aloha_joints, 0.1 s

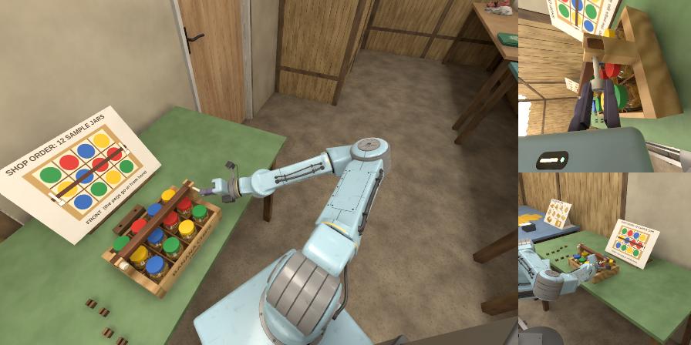R joints 74 86 67 134 134 9 5, 489 20 128, 55 79 -27, 22 -45 -87, 17. Torso joints 527. Base. Camera 5 140 752, 55 -38 -75, -57 -82 0
[1.293, 1.495, 1.170, 2.345, 2.340, 0.153, 0.079, 0.23, 0.527, 0.000, 0.000, 0.000]

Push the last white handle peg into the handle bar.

[1.272, 1.491, 1.174, 2.329, 2.343, 0.159, 0.086, 0.00, 0.527, 0.000, 0.000, 0.000]
